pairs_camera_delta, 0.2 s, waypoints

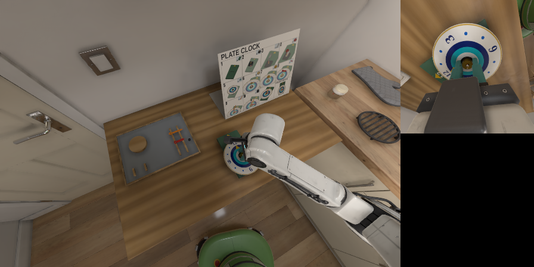R 181 89 564, 0 43 90, 5 90 -43, 25. Base. Head -10 64. Camera 596, 0 -44 -90

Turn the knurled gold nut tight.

position x=+0 y=+0 z=+0 rotation rx=+0.1 ry=+0.0 rz=-0.1 grip=+13 | base forward=+0 left=+0 turn_left=+0.0
